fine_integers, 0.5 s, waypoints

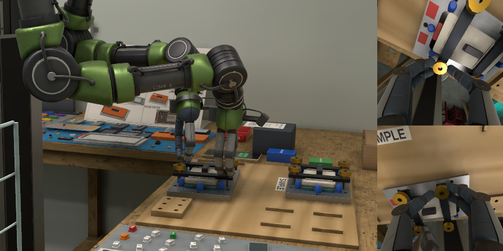R 428 44 62, 0 0 -100, 0 -100 0, 23, tips 0 -19 144, 12 22 146, -12 20 146. L 314 115 63, -1 1 -100, 43 -90 -1, 22, tips 0 21 144, 12 -18 146, -12 -18 146. Base. Camera 669 -1224 411, -25 95 -20, 97 26 3
42849,4385,6243,31370,-66,-63,2307,0,-1897,14445,1152,2215,14645,-1151,2025,14637,31399,11457,6335,-30533,-6864,141,2205,0,2108,14372,1152,-1785,14603,-1152,-1829,14638,0,0,0

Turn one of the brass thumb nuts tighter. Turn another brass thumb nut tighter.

42875,4415,6262,28374,13692,-8,2063,0,-1598,14545,1152,1827,14637,-1151,2075,14741,31637,11435,6396,-27545,-15201,-62,2308,0,2245,14475,1151,-1775,14589,-1152,-1790,14621,12,-6,-3
